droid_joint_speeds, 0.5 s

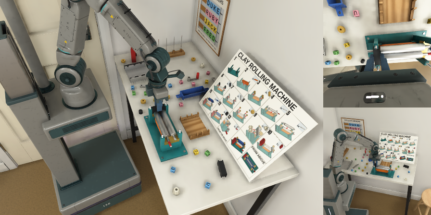R joints 26 14 -27 118 9 49 -50, 326 -313 98, 1 0 -100, -14 -99 0, 18. Torso joints 429. Camera 24 -932 796, 32 62 -72, 89 -46 0

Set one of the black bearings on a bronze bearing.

[0.00, 0.01, 0.00, 0.00, 0.00, -0.01, 0.00, 0.70, 0.000]
